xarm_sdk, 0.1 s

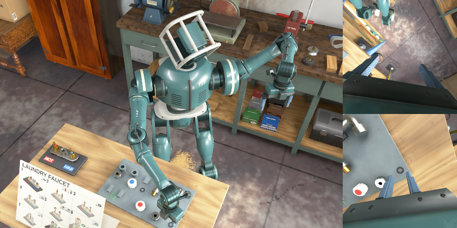R 639 -186 60, -1 0 -100, 82 57 -1, 34. L 310 354 325, 0 0 -100, 0 100 0, 110. Base. Camera 1277 -284 1384, -68 12 -72, 17 98 -1
right.set_servo_cartesian([639.3, -185.6, 59.9, -179.3, -0.4, 124.6])
right.set_gripper_position(261)
left.set_servo_cartesian([310.1, 354.0, 324.6, -180.0, 0.0, -179.9])
left.set_gripper_position(850)
base.move(0.0, 0.0, 0.0)

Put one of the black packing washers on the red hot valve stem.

right.set_servo_cartesian([639.3, -185.6, 52.9, -179.3, -0.4, 124.6])
base.move(-0.1, -0.1, 0.0)
